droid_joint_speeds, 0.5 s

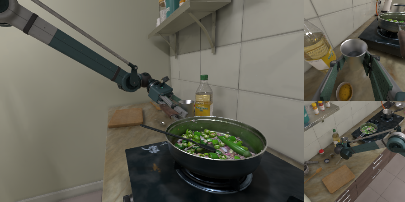R joints -30 64 126 -60 78 -93, 1146 350 113, 61 -62 -50, -74 -67 -7, 63. Torso joints 193. Camera 971 -313 345, 3 97 -24, 100 -5 -8

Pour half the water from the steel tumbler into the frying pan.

[0.05, -0.27, -0.18, 0.25, -0.06, -0.11, 0.66, 0.000]
